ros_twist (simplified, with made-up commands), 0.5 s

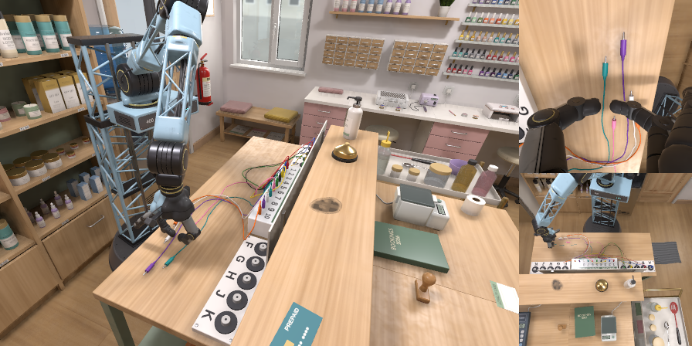R 641 -349 70, -6 0 -100, -99 -14 6, 13, tips 0 -20 158, 30 125 157, 0 17 160, -30 116 164. Camera 1168 -727 682, -46 72 -52, 83 56 4

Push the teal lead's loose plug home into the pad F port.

twist: {linear: {x: -0.002, y: -0.010, z: -0.021}, angular: {x: 0.00, y: 0.00, z: 0.00}}
gripper: {position: 0.013}
thumb: {thumb_x: 0.000, thumb_y: 0.000, thumb_z: 0.000}
index: {index_x: 0.000, index_y: 0.000, index_z: 0.000}
middle: {middle_x: 0.000, middle_y: 0.000, middle_z: 0.000}
ring: {ring_x: 0.000, ring_y: 0.006, ring_z: -0.003}
